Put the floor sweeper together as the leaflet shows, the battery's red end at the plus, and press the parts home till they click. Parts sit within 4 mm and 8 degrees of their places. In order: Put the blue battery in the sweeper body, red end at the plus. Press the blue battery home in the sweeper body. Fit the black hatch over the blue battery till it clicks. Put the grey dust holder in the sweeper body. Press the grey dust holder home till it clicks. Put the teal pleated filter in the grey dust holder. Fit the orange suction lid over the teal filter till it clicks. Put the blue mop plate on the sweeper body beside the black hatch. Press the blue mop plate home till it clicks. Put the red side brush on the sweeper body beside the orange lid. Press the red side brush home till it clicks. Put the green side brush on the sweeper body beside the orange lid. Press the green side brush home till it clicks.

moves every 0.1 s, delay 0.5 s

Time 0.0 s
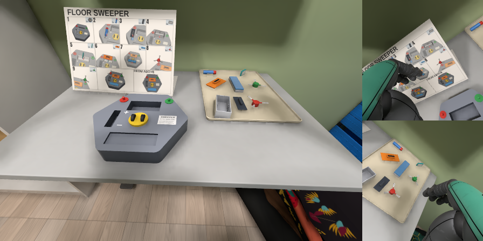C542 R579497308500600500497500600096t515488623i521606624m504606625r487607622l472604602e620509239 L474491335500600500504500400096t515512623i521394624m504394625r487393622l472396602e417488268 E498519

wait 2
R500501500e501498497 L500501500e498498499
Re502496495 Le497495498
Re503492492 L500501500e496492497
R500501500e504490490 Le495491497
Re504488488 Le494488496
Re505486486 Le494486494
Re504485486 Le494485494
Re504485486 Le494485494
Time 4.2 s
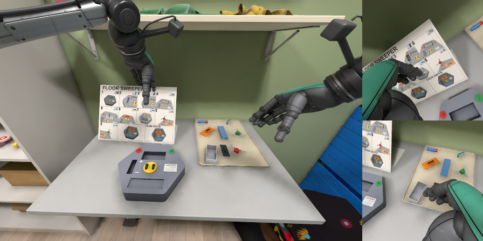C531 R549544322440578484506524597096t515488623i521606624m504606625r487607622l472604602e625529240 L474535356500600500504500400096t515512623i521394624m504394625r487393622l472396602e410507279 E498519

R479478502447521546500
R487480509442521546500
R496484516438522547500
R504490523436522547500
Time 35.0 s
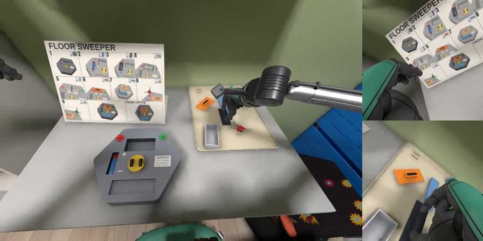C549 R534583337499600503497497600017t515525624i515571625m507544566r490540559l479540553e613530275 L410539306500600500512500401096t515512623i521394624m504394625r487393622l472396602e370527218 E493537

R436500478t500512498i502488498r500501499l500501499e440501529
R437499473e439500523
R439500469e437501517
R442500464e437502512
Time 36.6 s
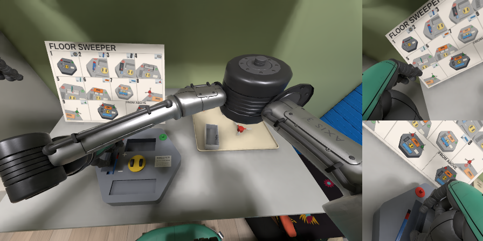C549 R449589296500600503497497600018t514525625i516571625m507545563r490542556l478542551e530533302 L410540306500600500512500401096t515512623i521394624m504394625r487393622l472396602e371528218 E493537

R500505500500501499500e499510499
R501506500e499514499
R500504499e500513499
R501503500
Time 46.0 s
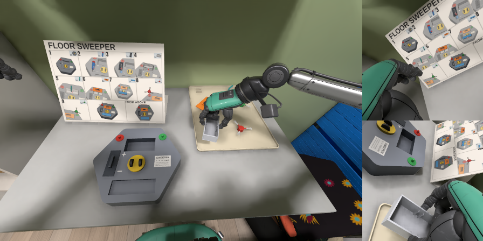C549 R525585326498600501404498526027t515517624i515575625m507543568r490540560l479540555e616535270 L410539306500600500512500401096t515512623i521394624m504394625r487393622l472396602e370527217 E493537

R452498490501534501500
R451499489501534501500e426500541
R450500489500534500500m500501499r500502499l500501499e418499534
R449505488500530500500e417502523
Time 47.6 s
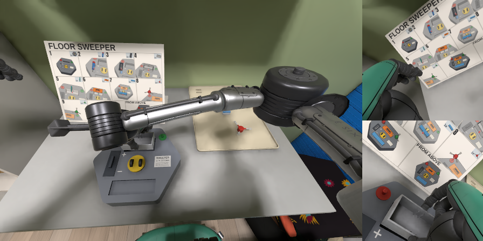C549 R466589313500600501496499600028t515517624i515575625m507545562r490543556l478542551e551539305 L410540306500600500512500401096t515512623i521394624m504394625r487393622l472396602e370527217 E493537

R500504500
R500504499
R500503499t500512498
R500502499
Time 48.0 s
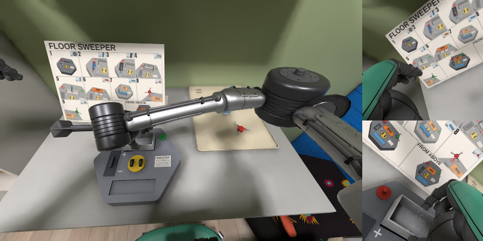C549 R466590313500600501494499600028t515517624i515575625m507545562r490543556l478542551e552540305 L410540306500600500512500401096t515512623i521394624m504394625r487393622l472396602e370528217 E493537

R500501500
hold
hold
hold
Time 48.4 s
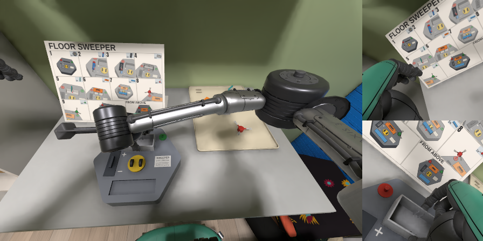C549 R466592313500600501494499600028t515517624i515575625m507545562r490543556l478542551e552541305 L410540306500600500512500401096t515512623i521394624m504394625r487393622l472396602e370528217 E493537

Rt500506499i501494499
Rt500501500i500500501
Rt500499500i500501500
Rt500498500i500501500
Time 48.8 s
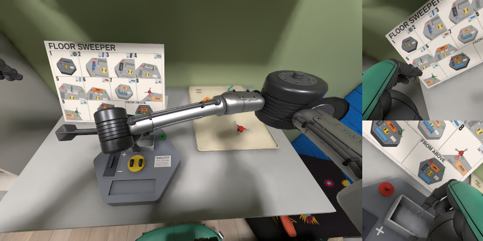C549 R466593313500600501494499600028t514517624i515575625m507545562r490543556l478542551e552541305 L410540306500600500512500401096t515512623i521394624m504394625r487393622l472396602e370528217 E493537

Rt500497500i500501499
Rt500497500i500502500
Rt500497500i500504500
Ri500504500m500499503r500499502l500499501
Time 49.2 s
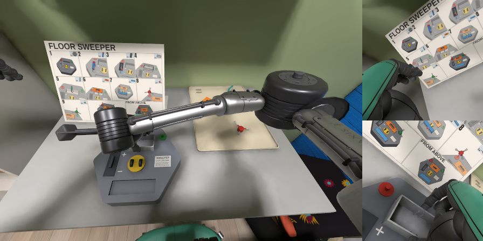C549 R466593313500600500494499600029t514517624i515576626m507545562r490543556l478542551e552541305 L410540306500600500512500401096t515512623i521394624m504394625r487393622l472396602e370528217 E493537

Rm500499506r500497503l501498505
Rm500500507r500498506l500499503
R500495500t501500500m500500506r500499504l501499506
R500485500m500500506l500499504
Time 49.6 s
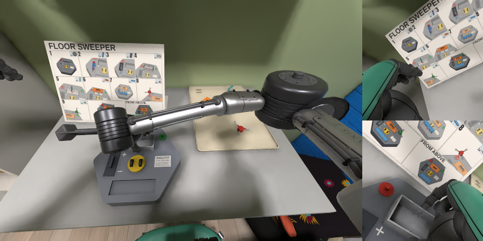C549 R466593313500600500494499600033t514514624i514578625m507545562r490543556l478542551e552541305 L410540306500600500512500401096t515512623i521394624m504394625r487393622l472396602e370528217 E493537

R500483500r500500502
R501490499m500499503r500500502l500499502
Rr500500502
R500499500r500500502l501500501
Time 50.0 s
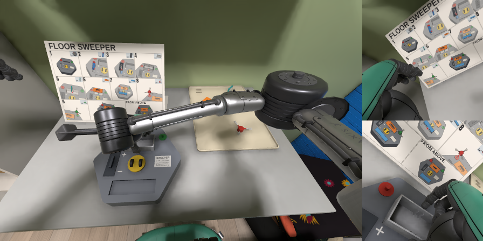C549 R466593313500600500494499600036t514512624i514582625m507544568r490541559l478540554e552541305 L410540306500600500512500401096t515512623i521394624m504394625r487393622l472396602e370528217 E493537

Rr500500502
R500500500500492500500t500506500i501494500r500500502e507495501
R500500500500478500500t500511500i501489500r500500502
R501500501500468500500t500512500i500488500
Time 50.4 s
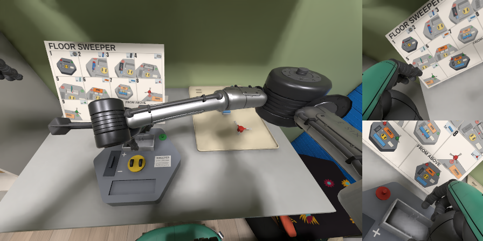C549 R466588312499600501494499600036t515512624i514582625m507544573r490541563l478539558e552540305 L410540306500600500512500401096t515512623i521394624m504394625r487393622l472396602e370527217 E493537

R501500501500464500500t500510500i500488500
R500500500500463500500t500509500e532495496
R500500500500462500500t500508500i500494500
R500500500500462500500t500503500i500496500
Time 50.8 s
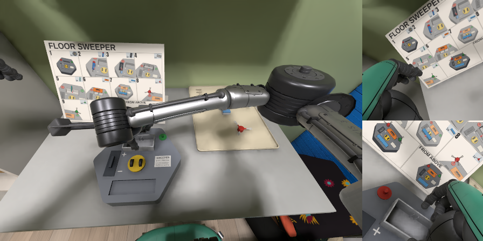C549 R466588312500600501487499599031t515515624i515579625m507543574r490540565l479539559e553539305 L410539306500600500512500401096t515512623i521394624m504394625r487393622l472396602e370527217 E493537

R500501500499463500500i500499500
R500500501499463500500t500503499i501494499r500500499
R500500501499463500500t500501500i500499500r500499500
R500500501500463500500t500502499i500496499r500500499
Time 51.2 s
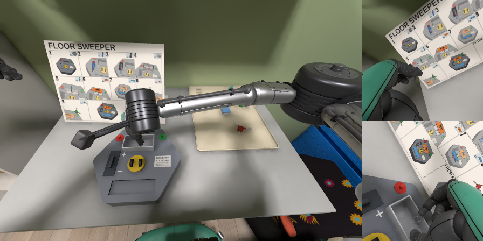C549 R466588313500600501435499576011t515529624i515565626m507543574r490540566l479539559e568537304 L410540306500600500512500401096t515512623i521394624m504394625r487393622l472396602e370528217 E493537

R500500500500463500500t501506499i501494498m500500498r500500498l500500498
R500503500500470500500t500500501i500501500m499500500r500500501l500500501e496505501
R500510500r500500501l500500501
R500516500500495500500t499497501
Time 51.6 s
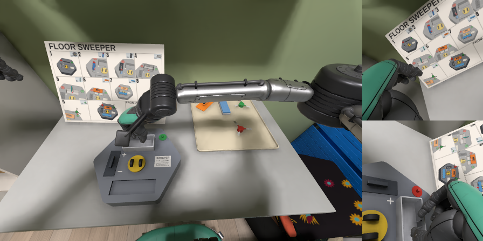C549 R466588313500600500408500540006t515531624i516561625m507543574r490540566l479539559e573537303 L410540306500600500512500401096t515512623i521394624m504394625r487393622l472396602e370528217 E493537

R501518500m500500501
R501517500
R501515500
R500512500
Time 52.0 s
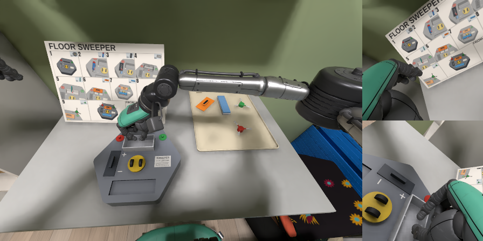C549 R466589313500600500400500496003t516533624i516559624m506543573r490540565l479539559e573538303 L410540306500600500512500401096t515512623i521394624m504394625r487393622l472396602e370527217 E493537

R500512500
R501516500i499503501
R501519500
R501517500t500501500
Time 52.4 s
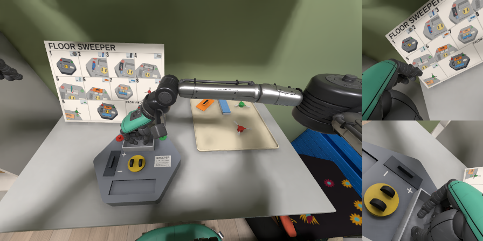C549 R466596313500600500400500495006t515531625i516561625m506543575r490540566l479539560e573541302 L410539306500600500512500401096t515512623i521394624m504394625r487393622l472396602e370527217 E493537

R501517500i499505502
hold
Rt500503499i499507502
R503516500
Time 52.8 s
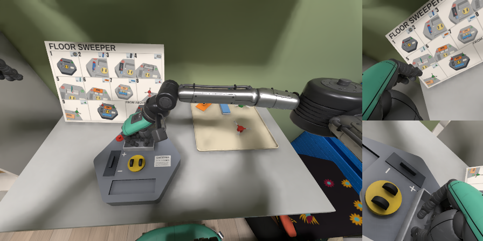C549 R465599314499600501400499495006t515530624i516560625m506543575r490540566l479539560e572543302 L410540306500600500512500401096t515512623i521394624m504394625r487393622l472396602e370528218 E493537

R503510500t500504499i498509502e500499500
R503500500t500505499i498510502e501494501
R502495497t500502500
R500495492t500499500i498509502
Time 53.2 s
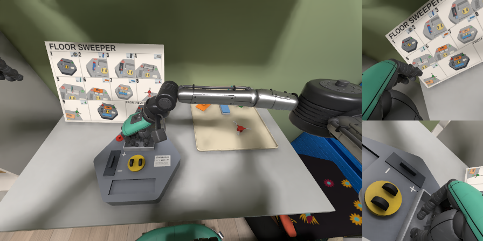C549 R465599314499600501400499495007t515529625i516558624m506543575r490540566l479539560e572544303 L410540306500600500512500401096t515512623i521394624m504394625r487393622l472396602e370528218 E493537

R499499490
R500505493i500501500
R500509497i500499500
R501513498i500498500
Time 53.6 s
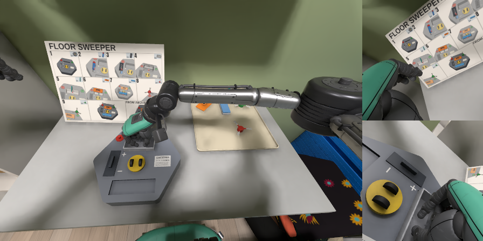C549 R466598313500600500400500495005t515533624i515562625m506543575r490540566l479539560e573542302 L410540306500600500512500401096t515512623i521394624m504394625r487393622l472396602e370527217 E493537

R501516498499500499500i500498500
R502520498i500499500
R503522498i500499500
hold
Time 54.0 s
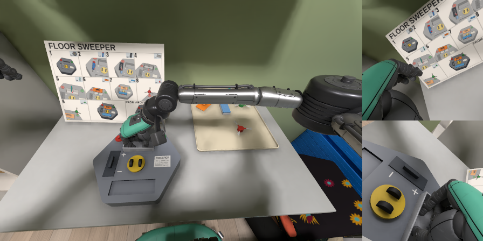C549 R465598311499600501400499495008t515532624i515567626m506543575r490540566l479539560e573542302 L410539306500600500512500401096t515512623i521394624m504394625r487393622l472396602e370527218 E493537

R503514499
Rt501501500i501496499m500500499
Rt501505499i501492498m500500497r500500498l500500498
R503506499t501504499m500500498
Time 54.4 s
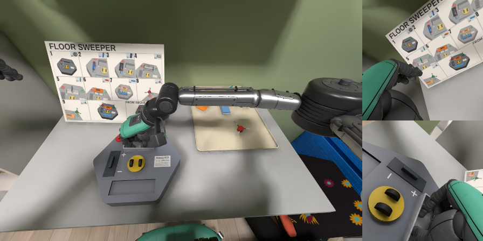C549 R464598311497600501400497495007t515531624i515563625m506543575r490540566l479539560e573543302 L410539306500600500512500401096t515512623i521394624m504394625r487393622l472396602e370528218 E493537

R503497499t501501500i501496499r500500499l500500499
R503486500t500496501i500501500m500500502r500500501l500500501
R501473501t500494502i499506501
R503466502t500495501e503481501
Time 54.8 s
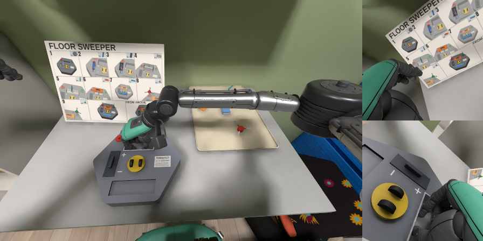C549 R465600311498600501400498495006t514532624i515563626m506543574r490540566l479539560e573544302 L410539306500600500512500401096t515512623i521394624m504394625r487393622l472396602e370528218 E493537

R509463507
R520468518501502500500i500501500
R534479530502504500500
R545490539504506500500
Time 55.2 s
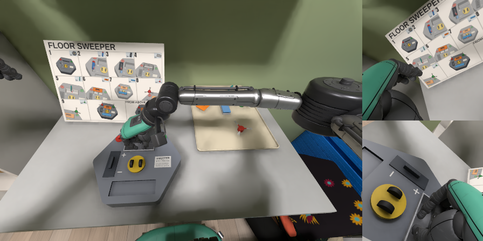C549 R466597310499600500400499495005t515533624i516561625m506543573r490540565l478539559e573543302 L410539306500600500512500401096t515512623i521394624m504394625r487393622l472396602e370527217 E493537

R548496542506509500500
R548499542508512500500e534496483
R548500542509513500500e532494482
R548500541509513500500
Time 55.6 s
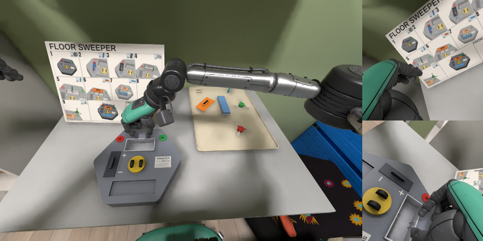C549 R471584315500600501400500497010t515529624i515564625m506544575r490540566l478539559e577537302 L410540306500600500512500401096t515512623i521394624m504394625r487393622l472396602e370528218 E493537

R548500541509513499500
R547500541509514498500
R547500542509514498500
R547500542509514498500
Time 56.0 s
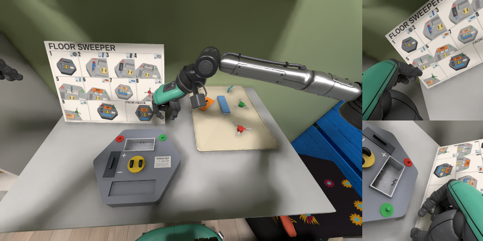C549 R493582335500599512401499513010t515529624i515564625m506544575r490540566l478539559e594534293 L410539306500600500512500401096t515512623i521394624m504394625r487393622l472396602e370527217 E493537

R547500542509514497500e511497490
R547501541509514497500e508496492
R547500542509513496500
R547500542509513496500
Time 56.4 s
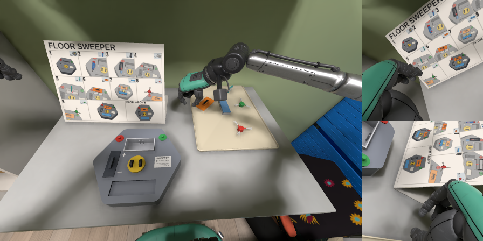C549 R510582349504597522404498529010t515529624i515564625m506544575r490540566l478539559e601534288 L410539306500600500512500401096t515512623i521394624m504394625r487393622l472396602e370527217 E493537

R546501542508514496500
R546501542508513496500
R546500542507511496500
R545504541505508496500e492501508
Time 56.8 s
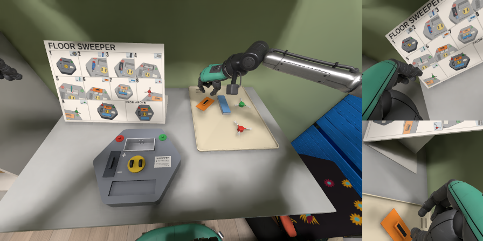C549 R530582367513594532411496546010t515529624i515564625m506544575r490540566l478539559e606534284 L410540306500600500512500401096t515512623i521394624m504394625r487393622l472396602e370528217 E493537

R542511539503506497500e489502510
R533519530
R519525517
R507522507501500500500
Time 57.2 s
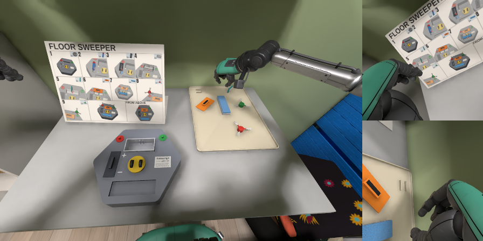C549 R549583385525589538421495561010t515529624i515564625m506544575r490540566l478539559e606535283 L410540306500600500512500401096t515512623i521394624m504394625r487393622l472396602e370528217 E493537

R501512502
hold
hold
hold
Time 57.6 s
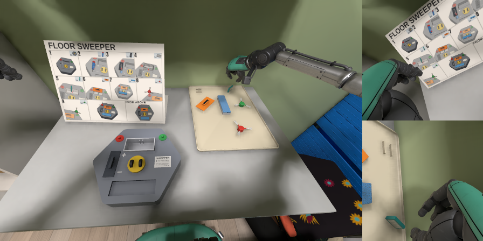C549 R565587398530587539426496567010t515529624i515564625m506544575r490540566l478539559e602536287 L410539306500600500512500401096t515512623i521394624m504394625r487393622l472396602e370527217 E493537

hold
R500505505
R501512510
R501518512
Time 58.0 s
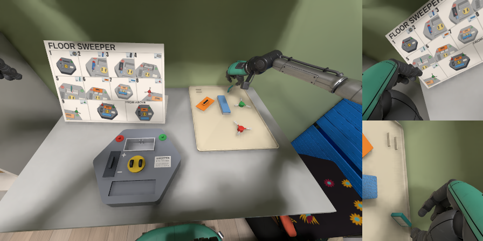C549 R566592399530587540426495567010t515529624i515564625m506544575r490540566l478539559e601538288 L410539306500600500512500401096t515512623i521394624m504394625r487393622l472396602e370527217 E493537

R501520510
R500518506
R500514502
R500507500
hold
